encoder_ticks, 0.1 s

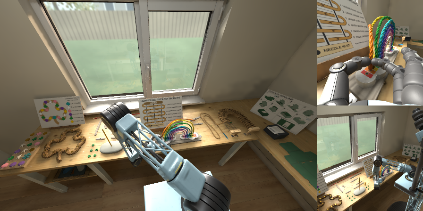R joints -42 68 -2 120 -80 88 -82, 550 64 72, 52 -85 2, -85 -52 0, 0, tips 0 -10 161, 30 95 176, 0 13 162, -30 94 176. Torso joints 505. Base. Camera 23 188 905, 75 -14 -65, -19 -98 0
1565,2825,2030,3410,1142,3051,1110,0,0,-10,161,30,95,176,0,13,162,-30,94,176,505,0,0,2048

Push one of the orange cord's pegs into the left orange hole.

1573,2830,2041,3405,1138,3049,1116,0,0,10,146,30,94,177,0,-14,142,-30,94,176,505,0,0,2048
